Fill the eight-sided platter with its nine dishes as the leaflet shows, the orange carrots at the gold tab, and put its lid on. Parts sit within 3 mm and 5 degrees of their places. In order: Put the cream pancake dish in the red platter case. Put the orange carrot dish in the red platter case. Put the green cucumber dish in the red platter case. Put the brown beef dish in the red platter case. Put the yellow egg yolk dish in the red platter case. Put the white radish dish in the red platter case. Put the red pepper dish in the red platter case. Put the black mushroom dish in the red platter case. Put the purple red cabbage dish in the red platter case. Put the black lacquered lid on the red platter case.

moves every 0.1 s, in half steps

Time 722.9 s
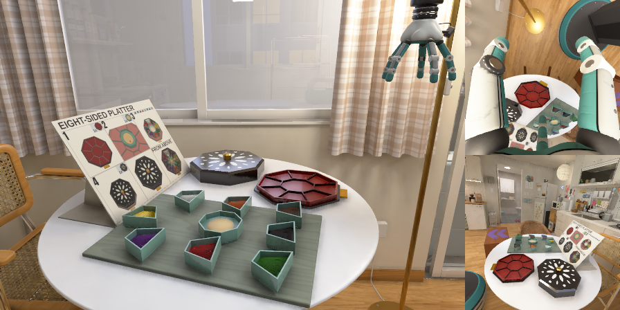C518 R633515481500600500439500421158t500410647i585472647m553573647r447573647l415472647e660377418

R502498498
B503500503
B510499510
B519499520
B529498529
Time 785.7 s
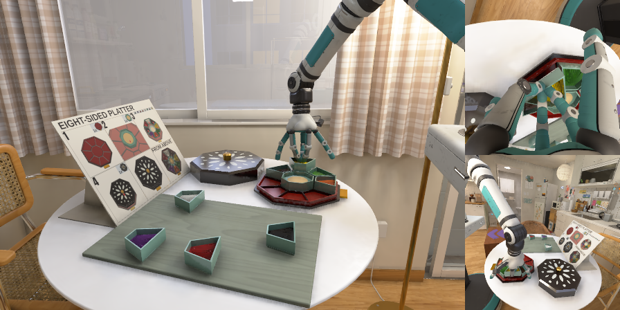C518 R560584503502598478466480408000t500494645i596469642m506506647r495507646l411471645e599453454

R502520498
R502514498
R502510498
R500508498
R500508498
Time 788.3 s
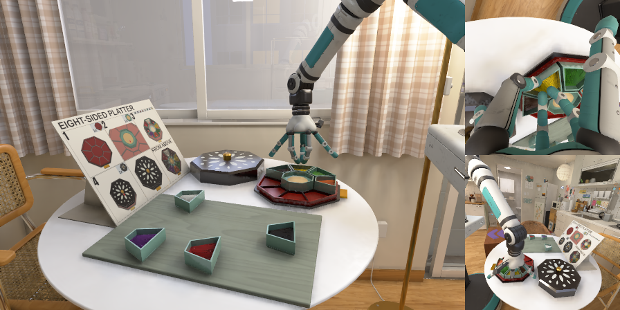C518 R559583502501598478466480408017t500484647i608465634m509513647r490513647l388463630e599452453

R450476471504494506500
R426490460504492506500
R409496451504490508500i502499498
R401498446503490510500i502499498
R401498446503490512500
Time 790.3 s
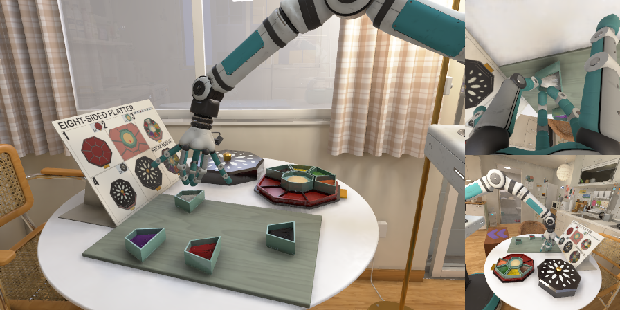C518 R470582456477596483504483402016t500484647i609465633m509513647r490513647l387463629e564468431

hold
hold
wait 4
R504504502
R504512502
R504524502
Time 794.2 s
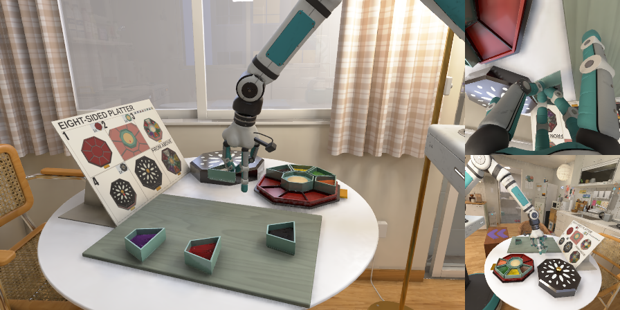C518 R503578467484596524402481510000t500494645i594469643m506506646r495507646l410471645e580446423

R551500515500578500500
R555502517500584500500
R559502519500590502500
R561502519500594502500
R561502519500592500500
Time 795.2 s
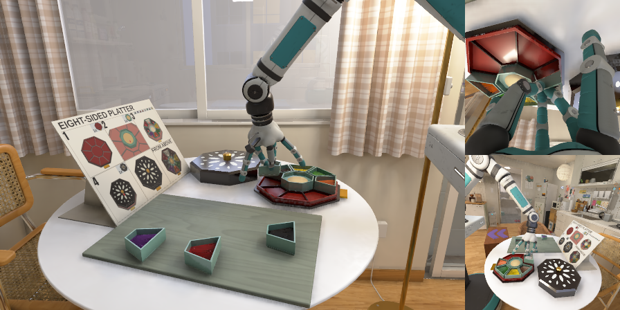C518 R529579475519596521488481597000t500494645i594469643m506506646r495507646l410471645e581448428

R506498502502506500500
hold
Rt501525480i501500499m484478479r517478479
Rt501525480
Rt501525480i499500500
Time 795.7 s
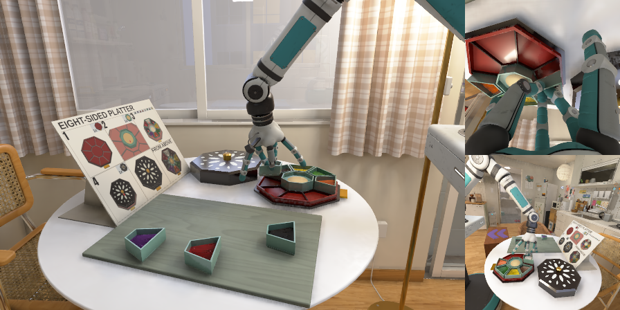C518 R530579475520596521491480598000t500494645i595469643m506506646r495507646l410471645e582448428

R500502500500502500500t501525480i498501501
R500514500t501525480i497501501
R500522498498502498500t501525480i497501501
R500524498498502498500t501524480i497501501
R500522500500502498500t501524480
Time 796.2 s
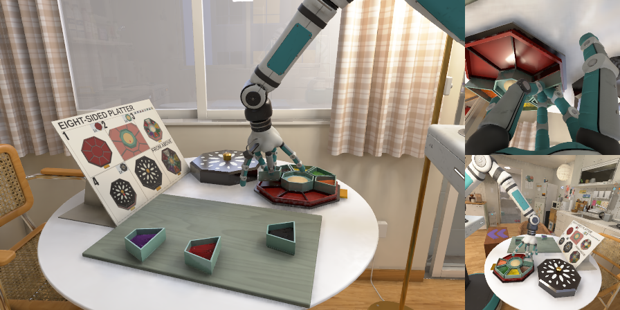C518 R529584475521596520492481598000t500494645i590471644m506506646r495507646l410471645e579450429

R502520500t502525481
R502514500t502525481r517478480
R502510500t502525481
R502508500t502525481
R500508500t502525481
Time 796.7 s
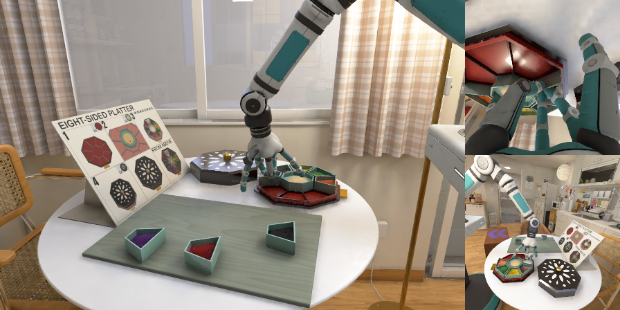C518 R530588475522595520493481598000t500493645i590471645m506506646r495506646l410471645e577453430

R500506500t502525480
Rt502525481
R502500500t502525481
Rt502525481
Rt502525481
Rt502525481
Rt502525481
Rt501513491m491488491r509488491
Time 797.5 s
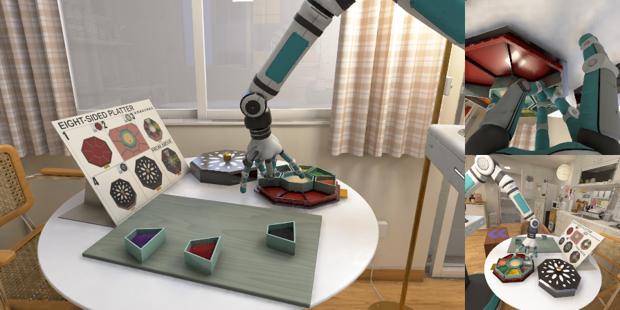C518 R529589475522595520493481598000t500493645i590471645m506506646r495506646l410471645e576454430

R502498500t500499500m500499500r500499500
Rm500501500r500501500
Rm500501499
Rt500500499m500500499r500500499
Rm500500499r500500499
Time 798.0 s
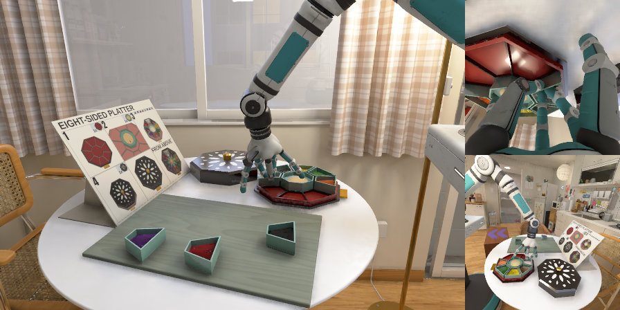C518 R529589475522595520493481598004t500491646i590471645m507508647r493508647l410471645e576453430

Rt500495499i501499499m502503499r498503499l499499499
Rt500492501i511496494m503504500r497504500l488496493
Rt500494501i513496492m502504500l484495490
Ri516495490l484495489
R502492500i513496490l490497492
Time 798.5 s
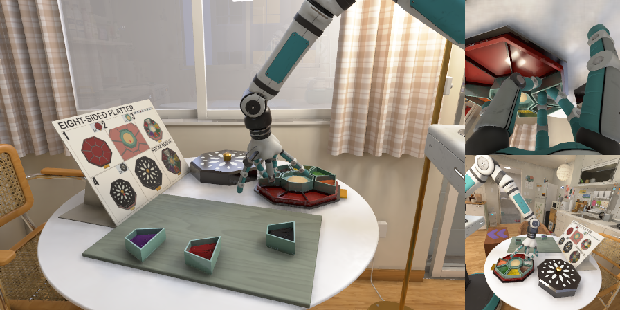C518 R529589475522595520493481598015t500484646i603467637m510512646r491512647l395466636e576453430

R502486500i509497493r500501500l493497494
R500472498i505498496l495498496
R498458494500498502500
R493458480500490502500i501500499
R486472459500482502500l499500498
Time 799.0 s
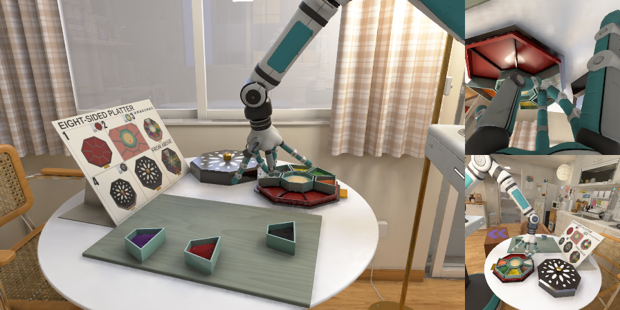C518 R529581473520596521490481598016t500484646i611464630m510513646r491513647l389464631e580449427

R476486435500472504500
R467494414498464506500i502499498l497499497
R461496402496458508500
R460498398496456508500
R460498398496456508500
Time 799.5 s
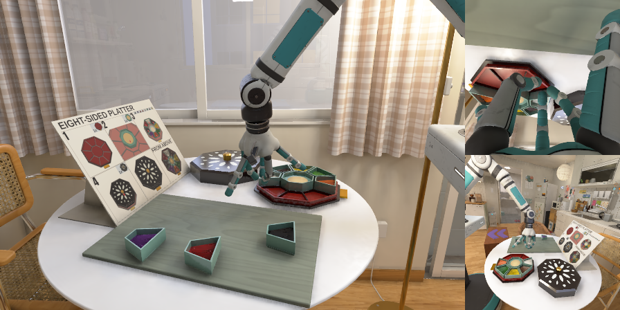C518 R519580451507597524459481589016t500484646i612463630m510513646r491513647l389464631e581444415

R458498397496454508500
R458498397494454508500
R460500396494454506500
R460500398494456506500
R458500397492456506500
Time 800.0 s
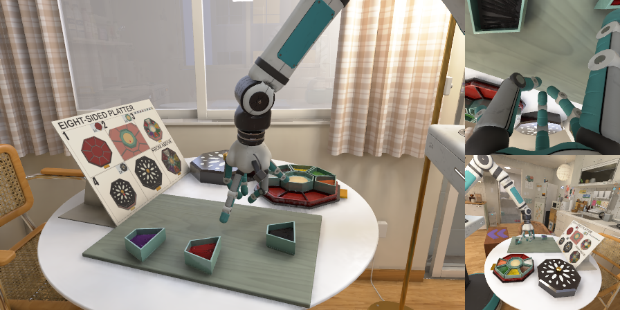C518 R507580422493598520427481565016t500484646i613463629m510513646r491513647l388464630e580443404

R458502399492454504500
R460502400492454504500
R459502402492456504500
R461502406492458504500
R466502420492464502500
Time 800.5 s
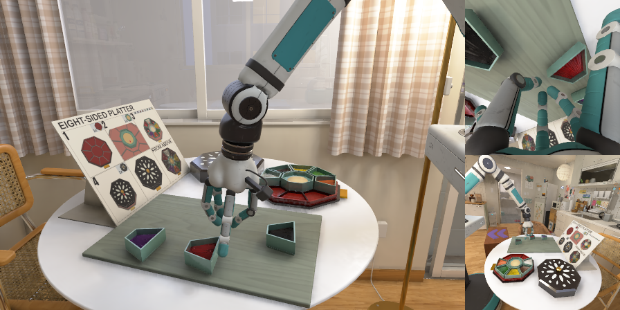C518 R496581397485598510408482535016t500484646i613463629m510513646r491513647l388464630e576446395

R473500440494472502500
R484500463496482502500
R495500482496492502500
R500498494
hold
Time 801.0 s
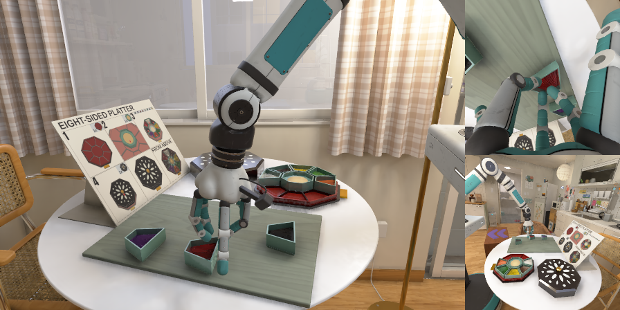C518 R491582385482598503403482518016t500484646i613463629m510513646r491513647l388464630e574448392

R500498502500500500500
hold
R502498500
R504500500
R504506500500498500500
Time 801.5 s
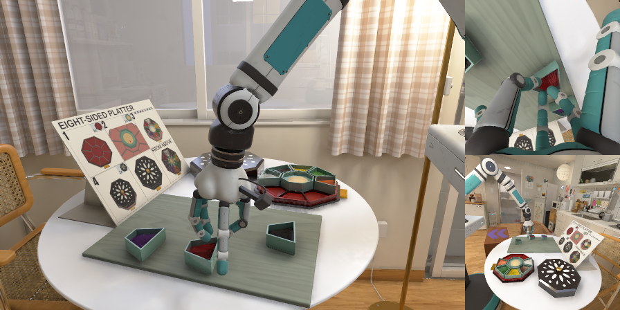C518 R491582385483598503403482518016t500484646i613463629m510513646r491513647l388464630e574448392

R504518502
R502532502
R502534502t500503500m498498500r502497500l499500499
R502524500t500504500m497497500r503496500
R502512500t500504500m497496500r503496500
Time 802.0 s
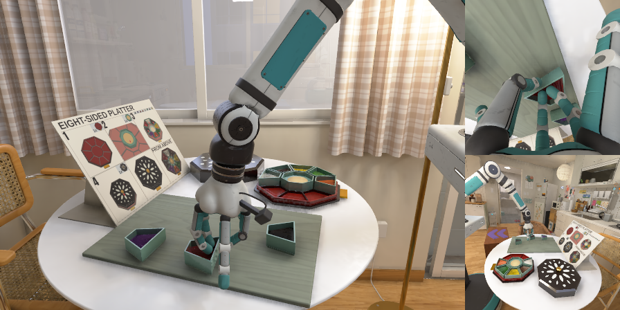C518 R491589385483598503403483517012t500486646i613463629m509511647r492511647l389464631e571452392

Rt500504501m497496500r503495500
Rt500504501m497496500r503495500l498499498
Rt500505500m496496499r505494501
Rt500506499m495494501r505495501
Rt500507496m494493498r506494495
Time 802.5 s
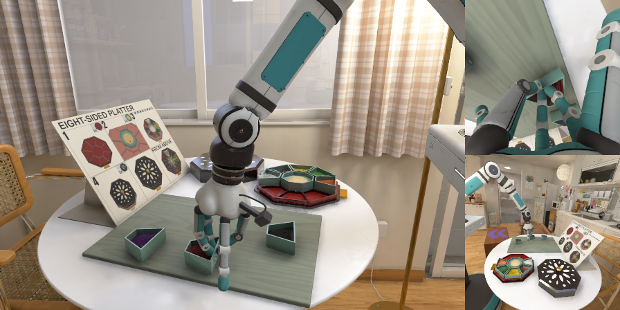C518 R491589385483598503403482517003t500491648i613463629m507508648r494507650l389464631e570452391

Rt500518487i497501503m489487487r511486485l502501501
Rt500527478i494502505m483480478r517478477l505502504
Rt500528477i492503507m483479477r518477477l507502506
R504494502m483479479l505501504
R504486502i494502505l503501502
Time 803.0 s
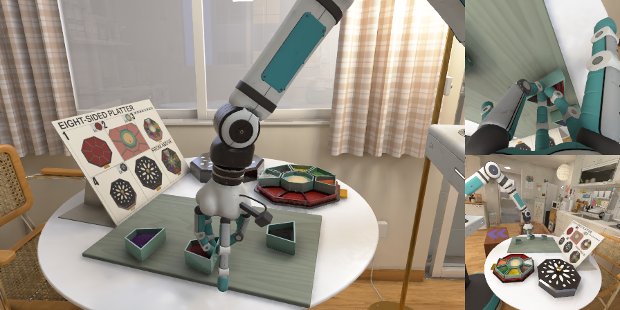C518 R491589385483598503403482517000t500494645i606466636m506506647r495506647l397466638e570452391

R504470504500502500500t500526479i494502505r517477478l503501502
R504448506500506500500
R509442521500518500500l504501502
R518454541500536500500
R528474564500558500500m484479480l504501503
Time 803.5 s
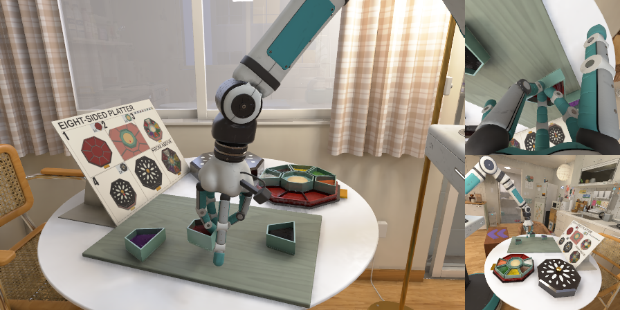C518 R493579389483598505406483531000t500494645i600468640m506506647r495506647l403468641e577446394

R537488584500578500500l505502503
R543496597500590500500l503501502
R544498603502594500500l499500499
R546498605502596500500l500500499
R546498605502596500500
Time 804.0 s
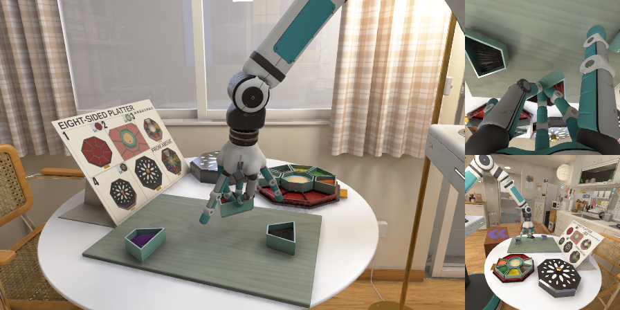C518 R504578415492598516458482589000t500494645i600468640m506506647r495506647l405469643e580443402

R546498605502596500500l503501501
R544500605502596500500l505502502
R544502605502596500500
R546502605502596498500
R544502603502594498500
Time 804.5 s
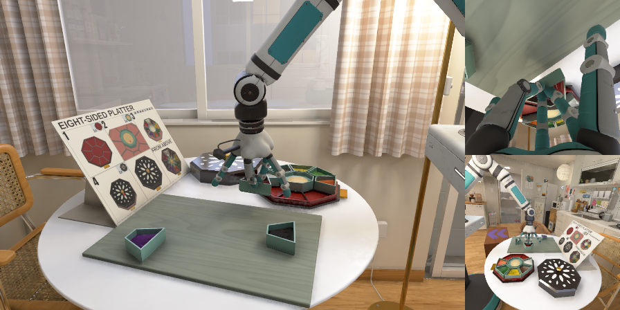C518 R516578443508598516543482588000t500494645i600468640m506506647r495506647l411471645e580444414

R543504599502590500500
R537504586502578500500
R528502566502558500500
R518500539500536498500
R509498519500518500500
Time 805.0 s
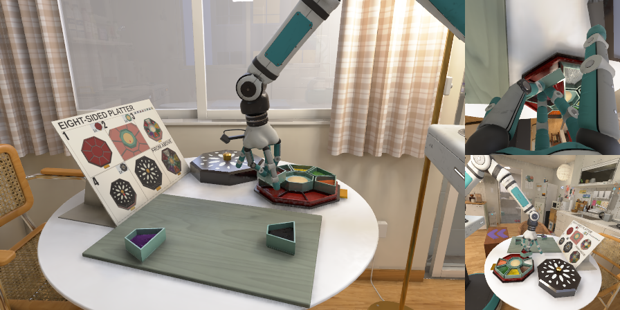C518 R524579463517598508587481546000t500494645i600468640m506506647r495506647l411471645e580448425

R504498506
R502498502502500500500
R502498500
hold
hold
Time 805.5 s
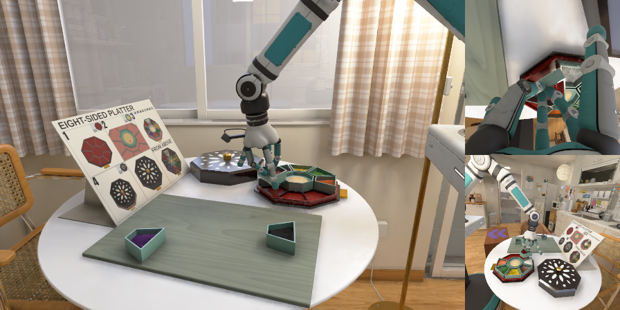C518 R525579464517598508588481543000t500494645i600468640m506506647r495506647l411471645e580448426

R504510500498500498500
R504520500498500494500t500526478m484480481r518478478
R504526500498500494500
R502524500
R502522500
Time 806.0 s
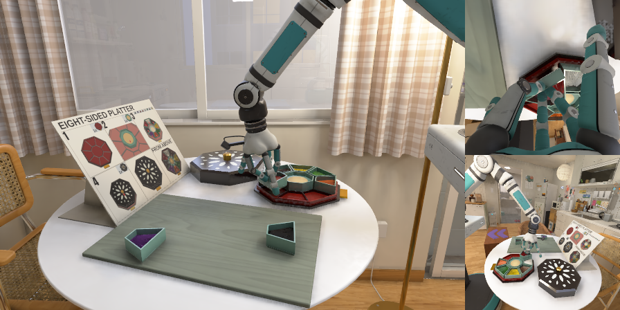C518 R525585464521598507587478543000t500494645i600468640m506506647r495506647l411471645e577451427

R502518500500500500500
R502512500
R502508500
R502506500
R502506500
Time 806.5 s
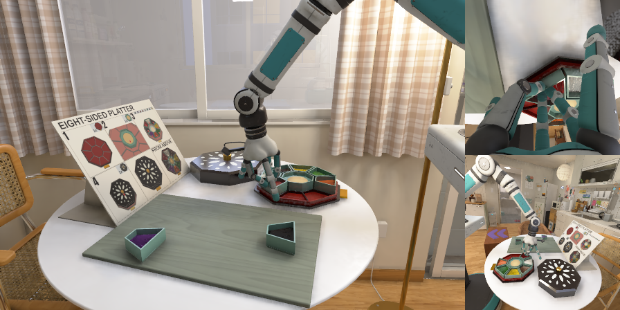C518 R525589464521598507587478543000t500494645i600468640m506507647r495506647l411471645e575453428

R502506500
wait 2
Rt500521485m488484487r514482485
Rt500507495m496494496r505494495
Rt500499500m500501500r500501500
hold
Rm500500499r500500499
Rt500500499m500500499r500500499
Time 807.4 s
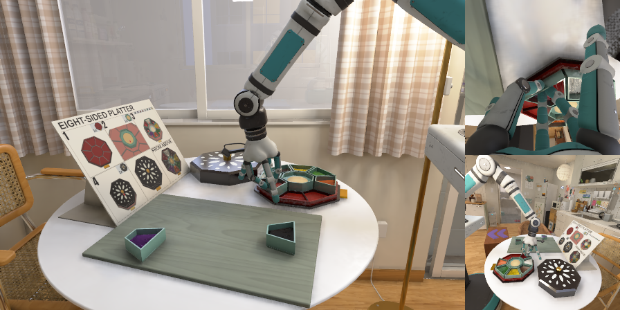C518 R525589464521598507587478543004t500492646i600468640m507508647r494508648l411471645e575454428

Rt500497499i501500499m502502499r499502499l498499499
Rt500492500i505498496m503505500r496505500l491497496
Rt500491501i508497494r497505500l485495491
Rt500495501i509497493m501503500l485495490
R502496500t500499501i508498493r499501500l488496491
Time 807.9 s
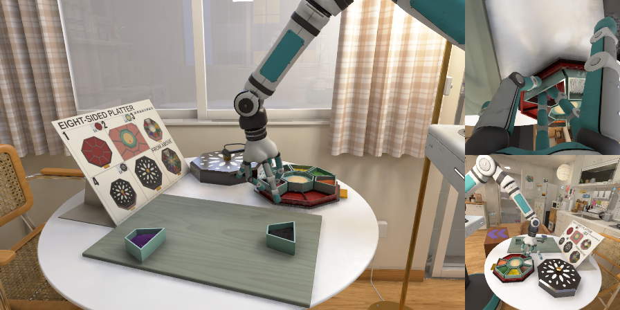C518 R525590464521598507587478543017t500483646i608465634m510513647r490513647l396466636e575454428

R502490500i505498495l492497494
R502480500i504499496r500500499l495498496
R502464496498496500500i503499498l496499497
R503452490498490500500
R505462474500472500500i503499497
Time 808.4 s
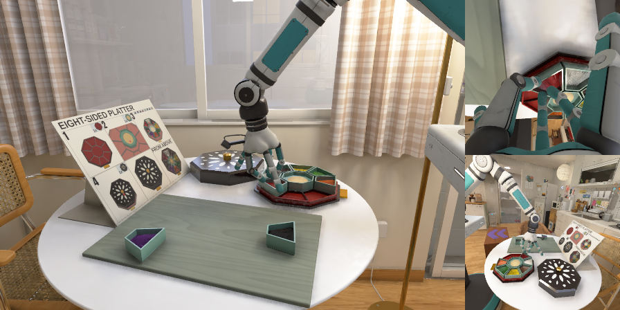C518 R525582462520598508585479549016t500484646i611464631m510513647r490513646l388464630e578450426

R506478456500452500500l499500499
R510490436498432500500
R512496423496416498500
R513498415496408498500
R513498415496406498500
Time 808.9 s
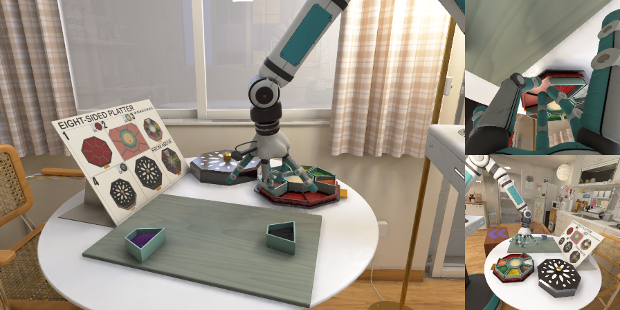C518 R528580443512598518531479593017t500484646i612464630m510513647r490513646l387464629e583442415

R513498415496406498500
R515500415498406498500
R515500415498406498500
R515500415498406496500
R513502415498406496500
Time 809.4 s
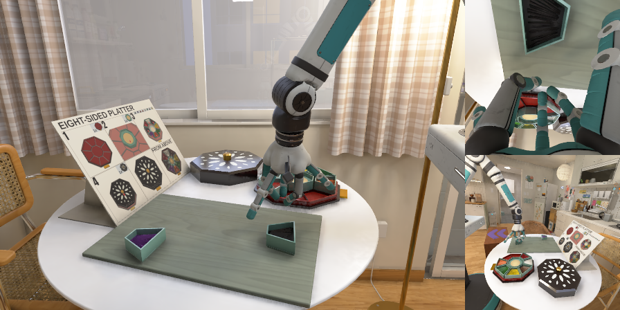C518 R531580420497598521447481582017t500484646i612464630m510513647r490513646l387464629e591436403

R513504417498406496500
R514504421498408496500
R514504427500416498500
R511504441500434498500
R508504458500452498500
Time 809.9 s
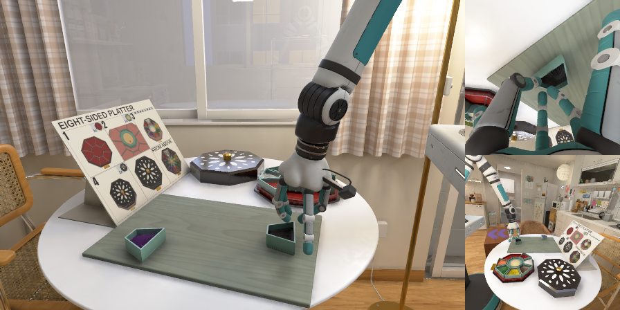C518 R533582400486598515405483524017t500484646i612464630m510513647r490513646l387464629e595434396

R505502478498474500500
R502498492498490500500
R502498500
hold
hold
hold
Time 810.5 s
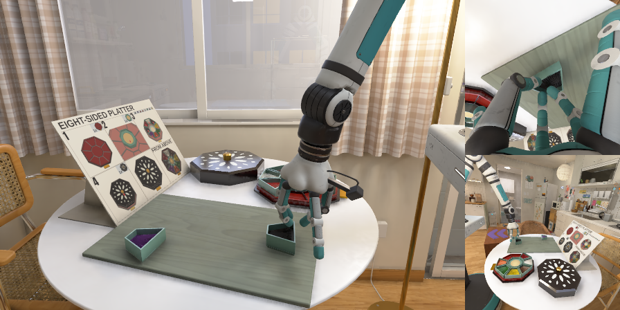C518 R533582398485598513403483516017t500484646i612464630m510513647r490513646l387464629e595433395

R502504500
R502512500500498502500
R500524500
R502532502t500501500m499499500r501499500
R502528502t500505500m497496500r503497500
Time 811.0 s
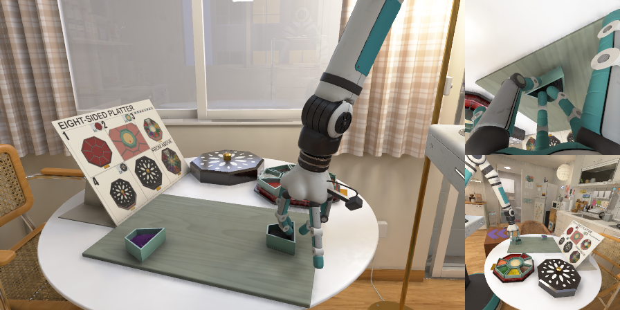C518 R533588398485598513403483516015t500484647i612464630m509513647r491513646l387464629e591436395

R502516500r503496500
R502506500t500505500m497496500r503496500
Rt500505500m497495500r503496500
Rt500505500m496495500r503496500
Rt500505500m499499499r504495501
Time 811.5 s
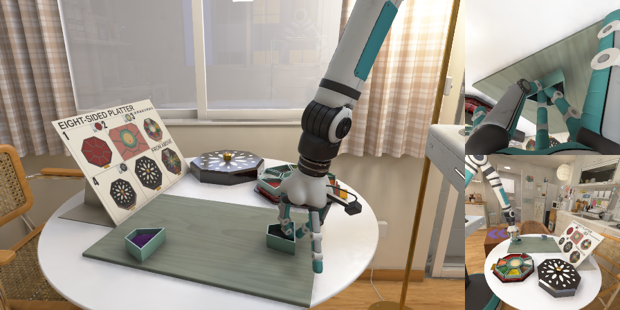C518 R533589398484598513403482516004t500491647i612464630m506508648r493508648l387464629e589437395

Rt500501499m498498498r505494501
Rt500512492i498501502m491489492r508490492l503501503
Rt500522484i494502505m485481485r514482482l506502505
Rt500529476m482476478r517478474
Rt500528477i494502505m483477479r517478477l506502505
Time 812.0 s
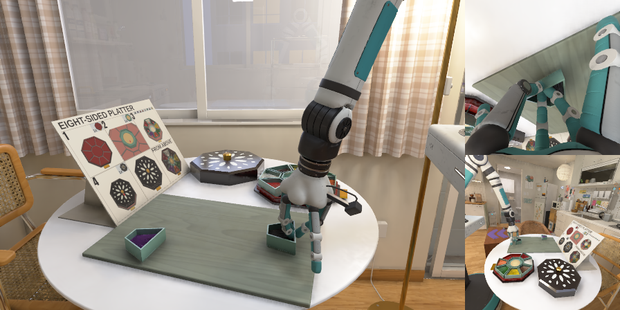C518 R533590398484598513403482516000t500494646i608465633m505507647r494507648l392465633e589437395

R502490502t500527478i494502505l506502505
R502480502i494502505l506502505
R502460506500504500500t500526479i494502504l506502504
R503444512500512500500i494502504m484476479l507502504
R506448528500528500500i494502504l507502504
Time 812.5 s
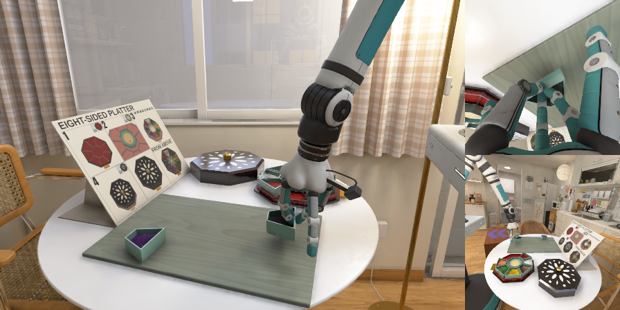C518 R534581400485598514404482522000t500494645i598468641m505507647r494507647l402469641e595433396

R509464547500546500500i494502503l507502504
R510482567500566502500i496501502r517478479l507502504
R513492583500580502500
R515498591500588500500i496501502
R515500593502592500500
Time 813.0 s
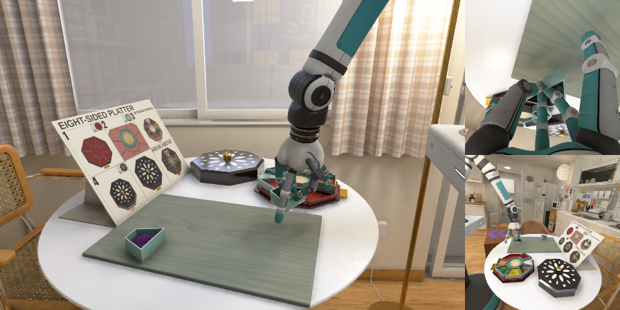C518 R537577420497598520440482578000t500494645i592470644m505507647r494507647l410471645e598432402

R515500595502592502500
R515502595502590502500
R515502591502588500500
R513504585502582500500
R512504567502564500500
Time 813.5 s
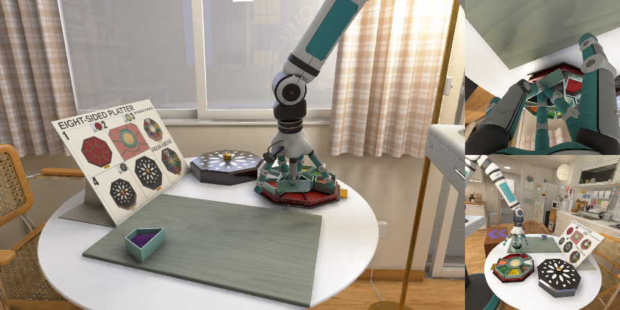C518 R540578442511598517509482598000t500494645i590471645m505507647r494507647l410471645e592436413

R509504547502546500500
R507502526502526500500
R503500512502510500500t499526479i499500500m483475478l501500500
hold
hold
hold
